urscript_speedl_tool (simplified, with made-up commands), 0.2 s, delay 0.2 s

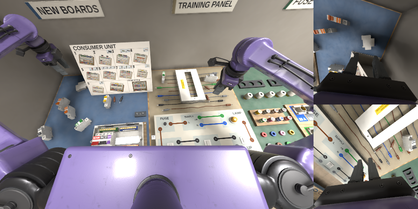R 296 430 290, 1 100 0, 36 0 93, 18. L -518 443 437, 0 100 0, -15 0 99, 42. Base. Head 0 64. Camera 620, 0 90 44, 100 0 0

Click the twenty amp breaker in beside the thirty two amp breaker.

right: speedl(in_tool([0.000, 0.000, 0.000, 0.00, 0.00, 0.00]), a=5)
right: rq_move(207)
left: speedl(in_tool([-0.005, 0.034, 0.008, -0.01, 0.01, -1.55]), a=5)
left: rq_move(121)
set_base([0.000, 0.000, 0.00])
set_head([0.00, 0.00])
